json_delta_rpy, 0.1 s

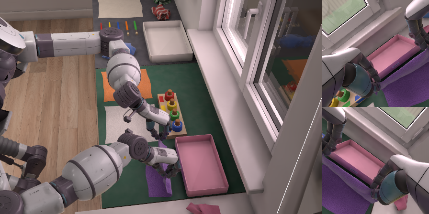R 789 -322 119, 7 1 -100, 98 17 7, 0, tips 22 51 152, 29 70 154, 6 69 153. L 775 -135 121, 8 -1 -100, -100 3 -8, 0, tips 23 -50 152, 30 -70 154, 6 -67 154. Base. Camera 675 -1175 1287, 7 72 -69, 100 -6 4

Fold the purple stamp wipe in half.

{"right": {"position": {"x": 5.5, "y": 0.9, "z": 8.6}, "rotation": {"roll": 0.1, "pitch": -0.4, "yaw": 0.2}}, "left": {"position": {"x": 6.2, "y": 0.7, "z": 8.3}, "rotation": {"roll": 0.0, "pitch": -0.9, "yaw": 0.1}}}
